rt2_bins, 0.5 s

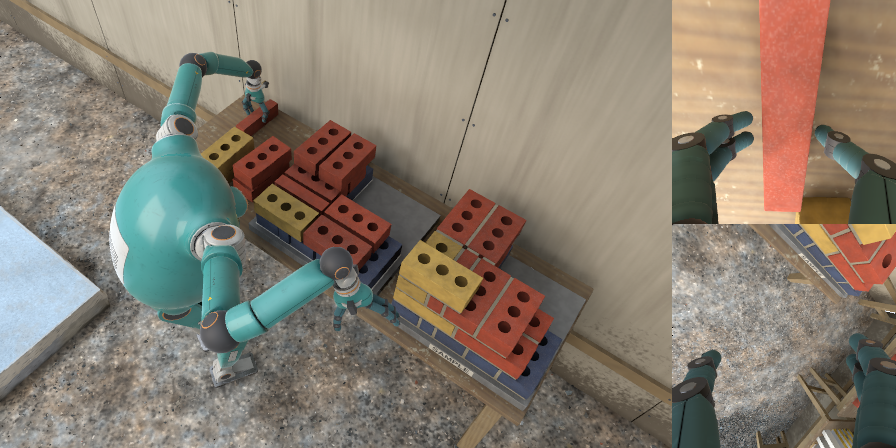R 308 -596 466, 26 -26 -93, 85 -39 35, 126, tips 0 -75 146, 12 74 147, -12 74 147. L 441 626 59, 0 0 -100, 45 -89 0, 63, tips 0 41 145, 12 -39 147, -12 -39 146. Base. Camera -60 -1108 1704, 28 53 -80, 91 -42 4

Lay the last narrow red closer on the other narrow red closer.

0 128 128 128 128 128 128 0 128 128 128 128 128 128 128 128 128 128 128 123 128 128 128 138 128 124 129 128 132 128 128 132 128 128 128 128
